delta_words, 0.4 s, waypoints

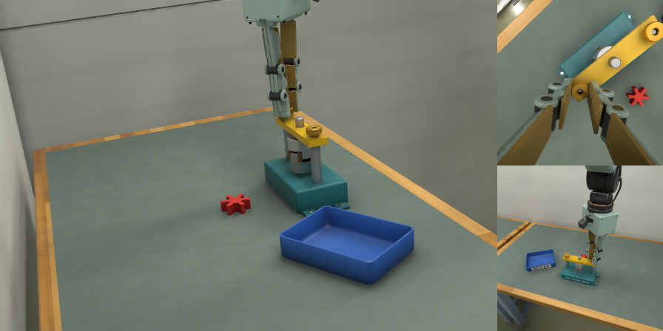R 38 346 1252, 1 100 0, -50 0 -87, 26. Camera 510, -3 35 94, 100 10 0

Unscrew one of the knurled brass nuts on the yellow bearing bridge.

R up 1 ccw 40 close 8
